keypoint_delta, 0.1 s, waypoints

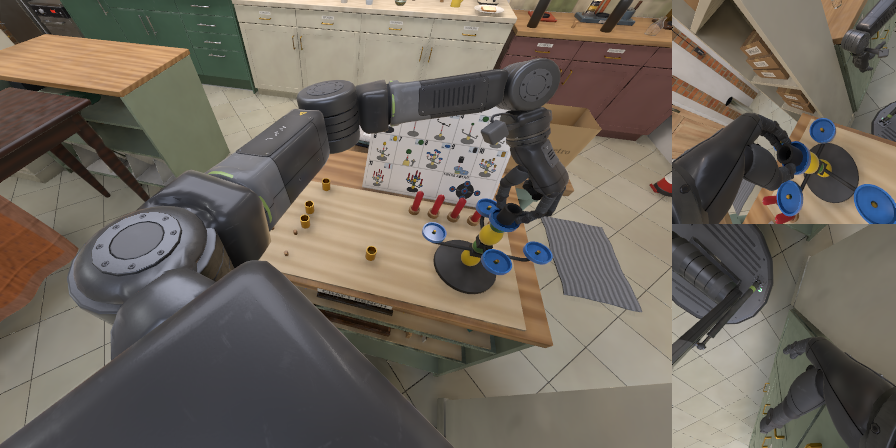R 245 722 -245, -47 48 -74, 42 86 30, 96, tips 15 -12 123, 24 105 124, 6 106 125, -10 40 66, -21 39 60. L 348 378 318, -1 100 1, -68 -1 73, 24, tips 14 -29 124, 24 -69 125, 6 -67 125, -10 -43 56, -22 -42 51. Base. Head 44 53. Camera 1456, 0 80 60, 100 0 0

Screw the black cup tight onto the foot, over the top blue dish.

R499500500501500499501500499t500500500i499500500m500500500r500500500l499500501 L498501501530500498473500502t501500500i500499500m500501500r500500500l500500500 B500500500 E496499
